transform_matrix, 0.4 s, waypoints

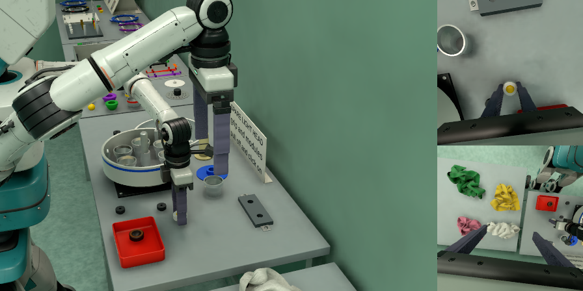R 462 -423 404, 0 0 -100, 0 100 0, 128. L 465 -72 13, 0 0 -100, 4 -100 0, 36. Camera 246 -1251 866, 24 85 -47, 96 -27 0
right matrix: -1.000 0.001 0.001 0.462 0.001 1.000 0.001 -0.423 -0.001 0.001 -1.000 0.404; gripper: 0.128
left matrix: 0.999 0.039 -0.004 0.465 0.039 -0.999 -0.001 -0.072 -0.004 0.001 -1.000 0.013; gripper: 0.036

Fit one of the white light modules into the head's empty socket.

left matrix: 0.999 0.040 -0.004 0.461 0.039 -0.999 -0.001 -0.057 -0.004 0.001 -1.000 0.076; gripper: 0.026
